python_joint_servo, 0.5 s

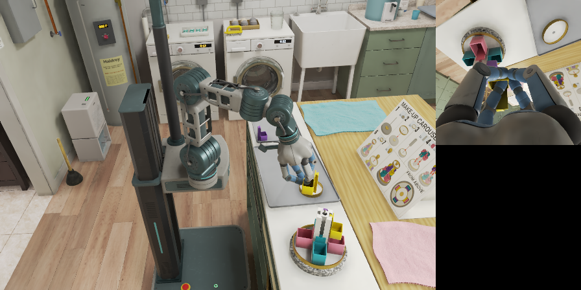R joints 87 -51 -8 109 -18 60 -41, 401 -327 234, 33 -5 -94, 88 38 29, 5, tips 0 -13 156, 9 0 157, 0 11 157, -13 0 157. Torso joints 583. Base. Camera 147 -1126 961, -1 81 -59, 100 -3 -5
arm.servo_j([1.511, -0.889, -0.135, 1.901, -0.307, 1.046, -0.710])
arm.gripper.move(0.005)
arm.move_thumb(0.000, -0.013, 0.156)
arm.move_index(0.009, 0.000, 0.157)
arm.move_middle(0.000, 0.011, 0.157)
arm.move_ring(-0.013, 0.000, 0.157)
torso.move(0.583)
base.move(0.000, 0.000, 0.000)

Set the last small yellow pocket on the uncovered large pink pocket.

arm.servo_j([1.560, -0.753, 0.022, 1.758, -0.412, 1.039, -0.813])
arm.gripper.move(0.000)
arm.move_thumb(0.000, -0.007, 0.154)
arm.move_index(-0.004, 0.000, 0.149)
arm.move_middle(0.001, -0.003, 0.149)
arm.move_ring(0.003, 0.001, 0.148)
